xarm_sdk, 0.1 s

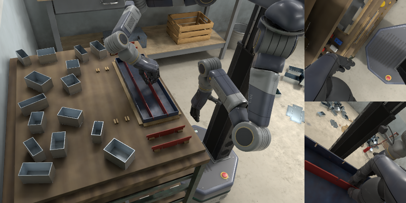R 371 -56 925, -8 9 -99, -99 12 9, 0, tips 15 38 124, 24 50 126, 6 53 125, -10 43 56, -22 42 51. L 140 89 820, -60 23 -76, -75 15 64, 96, tips 15 12 123, 21 -106 124, 4 -106 125, -13 -107 122, -28 -104 102. Base. Camera 684 667 1576, -30 -65 -70, -93 36 6
right.set_servo_cartesian([371.4, -56.1, 925.4, 174.7, 4.4, -97.2])
right.set_gripper_position(0)
right.move_thumb(14.7, 37.6, 124.2)
right.move_index(23.7, 50.2, 125.7)
right.move_middle(5.9, 52.9, 125.4)
right.move_ring(-10.2, 42.6, 55.7)
right.move_little(-21.8, 41.7, 51.2)
left.set_servo_cartesian([140.0, 89.0, 819.9, 140.1, 4.7, -105.1])
left.set_gripper_position(850)
left.move_thumb(15.1, 12.0, 123.1)
left.move_index(21.1, -105.7, 124.2)
left.move_middle(4.0, -106.2, 125.3)
left.move_ring(-12.5, -106.9, 121.6)
left.move_little(-28.1, -104.4, 102.2)
base.move(0.0, 0.0, 0.0)

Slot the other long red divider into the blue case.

right.set_servo_cartesian([371.6, -56.2, 924.0, 174.8, 4.4, -97.2])
right.set_gripper_position(18)
right.move_thumb(14.7, 34.6, 124.2)
right.move_index(23.7, 55.2, 126.7)
right.move_middle(5.9, 55.8, 125.4)
right.move_ring(-10.6, 42.1, 56.1)
right.move_little(-21.3, 41.6, 51.3)
left.set_servo_cartesian([140.1, 89.1, 820.0, 140.1, 4.7, -105.1])
